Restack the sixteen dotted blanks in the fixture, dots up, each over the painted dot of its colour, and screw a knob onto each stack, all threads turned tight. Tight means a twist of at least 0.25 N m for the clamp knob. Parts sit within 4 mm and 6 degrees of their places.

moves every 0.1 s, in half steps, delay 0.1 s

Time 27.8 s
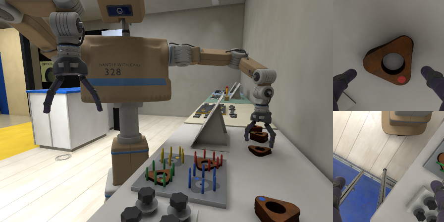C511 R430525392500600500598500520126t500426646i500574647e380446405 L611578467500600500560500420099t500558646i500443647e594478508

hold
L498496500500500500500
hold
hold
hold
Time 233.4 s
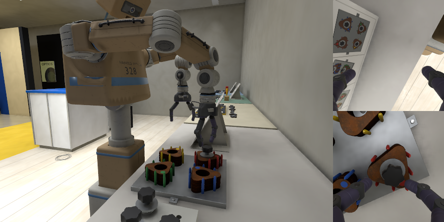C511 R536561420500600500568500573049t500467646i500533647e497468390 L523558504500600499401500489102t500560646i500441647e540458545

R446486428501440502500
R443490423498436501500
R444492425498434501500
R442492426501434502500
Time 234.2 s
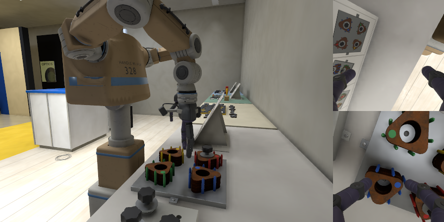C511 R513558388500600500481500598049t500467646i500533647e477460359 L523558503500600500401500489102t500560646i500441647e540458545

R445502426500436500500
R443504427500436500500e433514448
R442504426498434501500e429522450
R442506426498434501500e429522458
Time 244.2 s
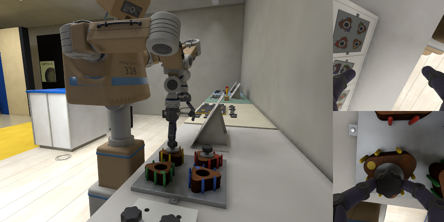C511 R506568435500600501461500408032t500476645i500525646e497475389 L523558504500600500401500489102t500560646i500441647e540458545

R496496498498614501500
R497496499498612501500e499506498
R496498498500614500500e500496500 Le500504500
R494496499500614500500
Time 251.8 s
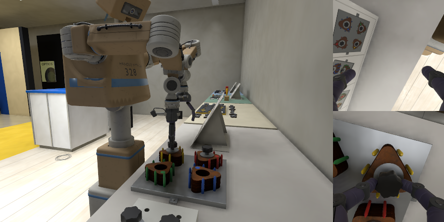C511 R506569435500600500532500595031t500476645i500524646e497474390 L523558504500600500401500489102t500560646i500441647e540459545

R496496501500610500500t500517494i500475490e500494500
R496496501500604500500t500506499i500491498
R496498501500582500500t500499500i500501500
R497498499500518500500t500497500i500503500
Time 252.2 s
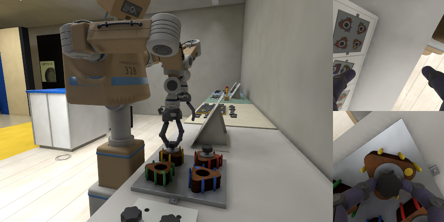C511 R506569435500600499588500547033t500475646i500525647e497475390 L523558504500600500401500489102t500560646i500441647e540459545

R497498499500452500500t500495500i500504500e503488505
R497498499502408499500t500492500i500507500
R498496501502390499500t500494500i500507500
R498496501500386500500i500504500e503478508
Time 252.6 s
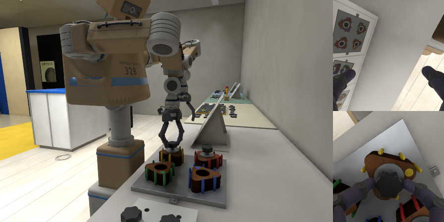C511 R506569435500600500565500576045t500469646i500531647e497472390 L523558504500600500401500489102t500560646i500441647e540459545

R497498499500384500500i500501500
R497498499500386500500
R497498499500386500500i500499500e502478506
R497496499500386500500
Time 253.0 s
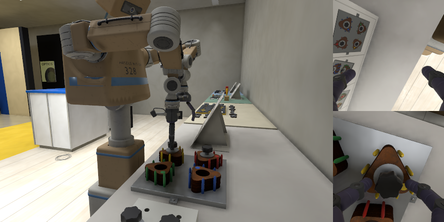C511 R506569435500600500487500599049t500467646i500533647e498468392 L523558504500600500401500489102t500560646i500441647e540459545

R497496499500386500500
R497498499502384499500
R497498499502384499500e499480510
R497498499500384500500
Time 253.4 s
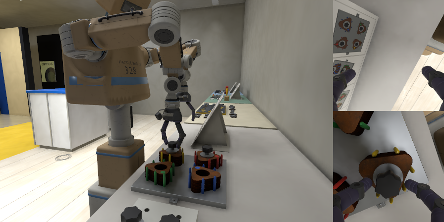C511 R506569435500600501418500557049t500467646i500533647e498464394 L523558504500600500401500489102t500560646i500441647e540459545

R498496501500386500500
R498496501502386499500e499478517
R497498499502384499500
R499498498499386498500
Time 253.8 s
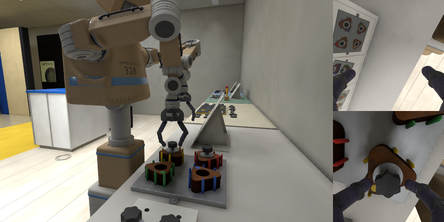C511 R506569435500600501403500477049t500467646i500533647e498459398 L523558504500600500401500489102t500560646i500441647e540459545

R497498499500386500500e501498504
R497496499500384500500
R497498499502386499500e500506493
R497498499502386499500
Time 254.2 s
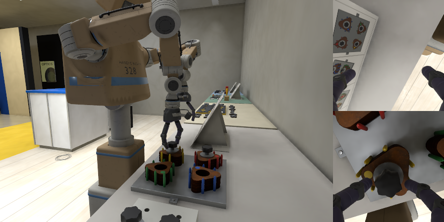C511 R506569435500600500452500412049t500467646i500533647e498458399 L523558504500600500401500489102t500560646i500441647e540459545

R497498499500384500500e501508494
R499496498500388500500
R497498499500386500500e500500500
R497498499500386500500e500500500
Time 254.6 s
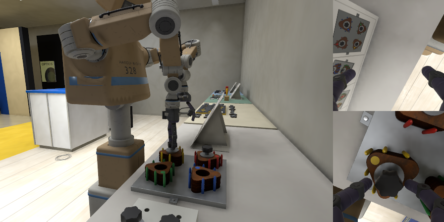C511 R506569435499600500533500406049t500467646i500533647e498458399 L523558504500600500401500489102t500560646i500441647e540459545

R497498499502386499500t500505501i500494500
R499496498502384499500t500511501i500488500
R497498499500394500500t500511500i500488500
R497498499500430500500t500503499i500496499
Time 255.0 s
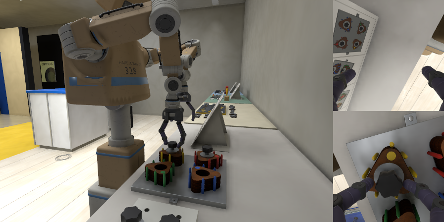C511 R506569435500600500592500461036t500473647i500527647e498456401 L523558504500600500401500489102t500560646i500441647e540459545

Rt500508497i500485495
R497498499500496500500t500517493i500473489
Rt500522491i500467485
R496496501500508500500i500468486
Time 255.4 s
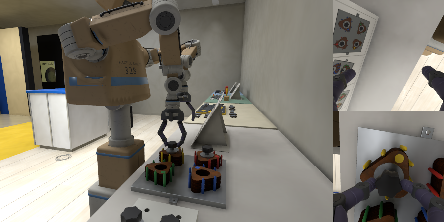C511 R506569435500600499598500481032t500476645i500524646e498456402 L523558504500600500401500489102t500560646i500441647e540459545

R496496501500546500500t500522492i500467486
R496496501500588500500
R497496499500610500500
R497496499500616500500i500467485
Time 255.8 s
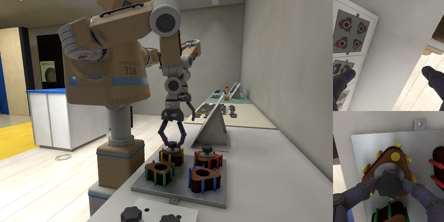C511 R506569435499600500582500442031t500476645i500524646e498459399 L523558504500600500401500489102t500560646i500441647e540459545

R497496499500616500500e500516486
R497496499500614500500
R497496499499614498500
R497496499499616498500
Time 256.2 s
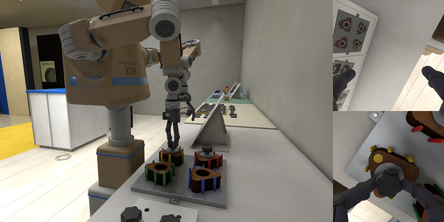C511 R506569435499600500511500401031t500476645i500524646e498463395 L523558504500600499401500489102t500560646i500441647e540459545

R497496499500614500500
R497496499500616500500
R497496499500616500500
R496496498500614500500e498518489
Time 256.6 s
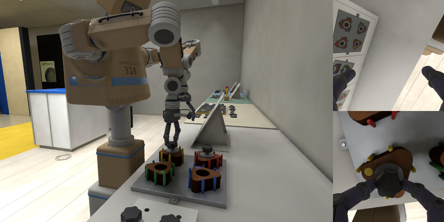C511 R506569435500600500433500425031t500476645i500524646e498468392 L523558504500600500401500489102t500560646i500441647e540459545

R496496498500614500500
R496496498500616500500
R496496498500614500500
R496496498498614501500e499514496 Le501502502
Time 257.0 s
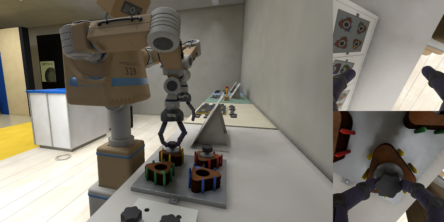C511 R506569435501600501400501499031t500476646i500524646e497472390 L523558504500600499401500489102t500560646i500441647e540459545

R496496498499616503500
R496496498500616500500
R496496498500614500500e501512497
R494496499500616500500e502498503
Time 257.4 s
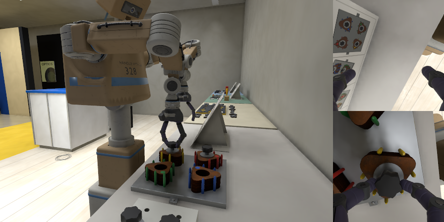C511 R507569435501600500433500574031t500476646i500524646e497475389 L523558504500600499401500489102t500560646i500441647e540459545

R494496499500614500500
R494496499501614502500e500506500
R494496499501616502500e501492502
R496496501500614500500
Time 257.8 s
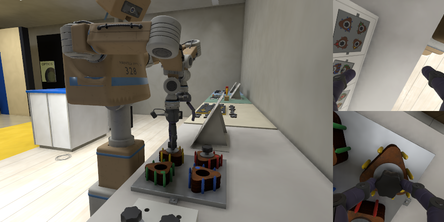C511 R507569435500600500511500599031t500476646i500524646e497475390 L523558504500600500401500489102t500560646i500441647e540459545

R496496501500614500500e501498502
R496496501500614500500t500517494i500474490e500498500
R496496501500602500500t500506499i500491498
R496496501502580499500t500499500i500501500
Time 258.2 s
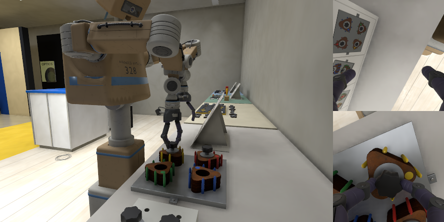C511 R506569435500600499580501560032t500476646i500524646e497475390 L523558504500600500401500489102t500560646i500441647e540459545

R496496501502516499500t500497500i500503500e500500500
R496498501500452500500t500495500i500504500
R498498501500410500500t500492500i500506500
R497498499500392500500t500494500
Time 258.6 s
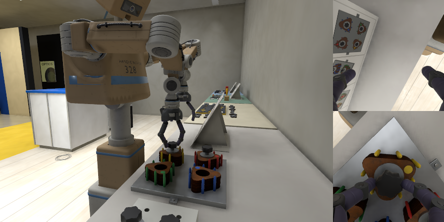C511 R506569435500600499579500561040t500472646i500528647e497474390 L523558504500600500401500489102t500560646i500441647e540459545

R498496501500386500500e503478508
R497498499500384500500i500501500
R497498499500384500500
R499496498500386500500e501478509
